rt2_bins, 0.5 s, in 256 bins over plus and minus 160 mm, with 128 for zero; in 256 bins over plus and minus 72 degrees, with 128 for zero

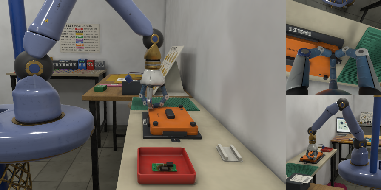R 444 81 828, 1 -2 -100, 26 97 -1, 10, tips 0 -13 130, 11 7 130, -11 5 130. Base. Camera 398 -673 1047, 1 98 -22, 100 -1 1

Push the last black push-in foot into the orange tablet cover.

0 128 128 133 128 128 128 234 128 121 131 137 134 134 118 133 134 128 128 128
